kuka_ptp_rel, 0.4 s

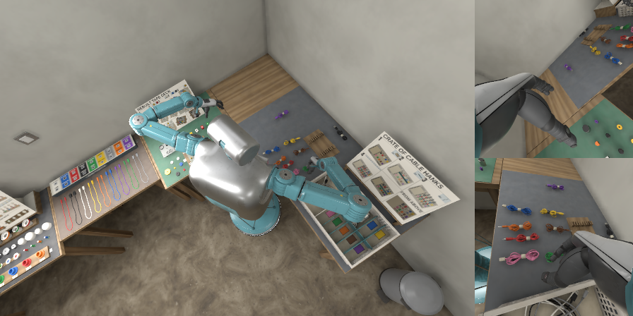R joints 68 90 -98 128 77 -42 26, 274 -314 134, -43 18 -89, 88 32 -36, 17, tips 15 24 124, 15 69 126, 7 43 74. L joints 44 107 -45 133 99 -41 -4, 348 346 308, 0 0 -100, -83 56 0, 96, tips 15 12 123, 21 -106 124, 4 -106 125. Torso joints 374. Base. Camera -209 -330 1450, 27 32 -91, 45 -88 -17

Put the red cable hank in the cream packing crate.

R: PTP_REL {A1 2.27, A2 -15.51, A3 -4.81, A4 -2.85, A5 0.67, A6 9.63, A7 -17.84}
R: GRIP(17.1)
L: PTP_REL {A1 -0.06, A2 0.00, A3 -0.11, A4 0.00, A5 -0.09, A6 0.12, A7 -0.01}
